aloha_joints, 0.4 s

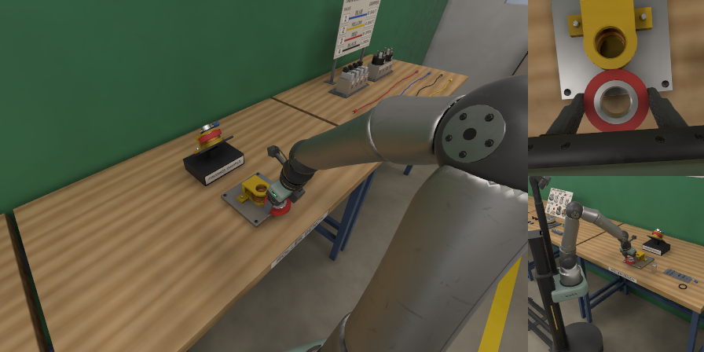R joints 68 17 63 127 -5 28 -33, 473 -39 54, 31 17 -94, 49 -87 0, 78. Torso joints 454. Base. Head -15 42. Camera 13 128 593, 72 -20 -67, -26 -96 0
[1.191, 0.289, 1.100, 2.222, -0.094, 0.494, -0.580, 0.71, 0.454, 0.000, 0.000, 0.000, -0.266, 0.732]

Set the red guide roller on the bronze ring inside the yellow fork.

[1.158, 0.297, 1.081, 2.207, -0.107, 0.497, -0.558, 0.61, 0.454, 0.000, 0.000, 0.000, -0.267, 0.732]
